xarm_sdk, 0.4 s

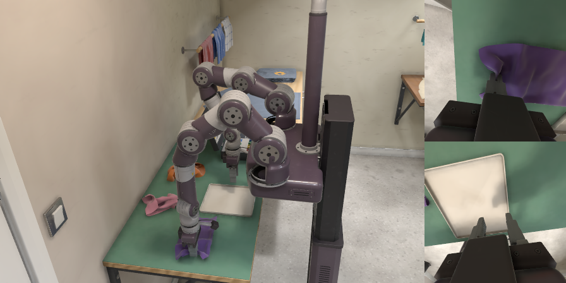R 258 -205 91, -1 0 -100, 4 -100 0, 46. L 334 210 13, 0 -4 -100, 5 -100 4, 3. Base. Camera -45 1204 1040, 24 -85 -47, -97 -24 -6
right.set_servo_cartesian([258.0, -204.6, 90.6, -179.8, 0.4, 2.4])
right.set_gripper_position(417)
left.set_servo_cartesian([333.7, 210.5, 13.4, 177.5, 0.1, 2.9])
left.set_gripper_position(24)
base.move(0.0, 0.0, 0.0)

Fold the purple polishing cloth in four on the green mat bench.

right.set_servo_cartesian([258.1, -204.5, 90.6, -179.8, 0.5, 2.4])
left.set_servo_cartesian([333.6, 209.2, 16.6, 178.0, 0.3, 2.9])
left.set_gripper_position(8)
